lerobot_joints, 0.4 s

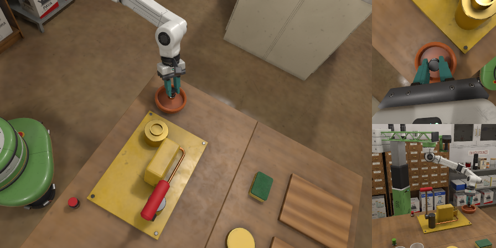R joints -35 68 93 82 -83 -64 -144, 846 -186 71, 7 -42 -91, -99 -17 0, 26. Torso joints 555. Camera 571 -714 897, 30 40 -87, 94 -30 18
{"j1.pos": -35.4, "j2.pos": 68.4, "j3.pos": 93.1, "j4.pos": 81.9, "j5.pos": -83.4, "j6.pos": -63.5, "j7.pos": -143.9, "grip.pos": 28, "t1.pos": 554.7}

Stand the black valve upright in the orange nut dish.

{"j1.pos": -35.2, "j2.pos": 66.0, "j3.pos": 95.3, "j4.pos": 79.1, "j5.pos": -82.6, "j6.pos": -60.4, "j7.pos": -141.6, "grip.pos": 0, "t1.pos": 554.6}
